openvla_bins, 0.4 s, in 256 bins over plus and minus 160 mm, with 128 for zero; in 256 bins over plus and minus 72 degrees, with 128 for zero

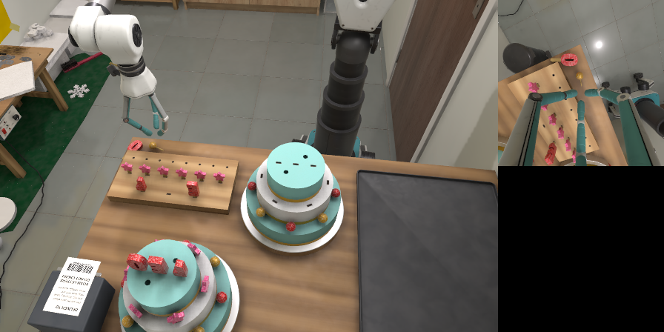R -255 -98 1006, 4 60 80, 88 -40 25, 17, tips 0 -15 200, 13 8 200, -13 8 200. Base. Camera 1638, -4 -61 -79

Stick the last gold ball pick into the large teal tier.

121 129 134 123 112 95 41 128 124 128 131 130 128 124 130 128 128 128 128
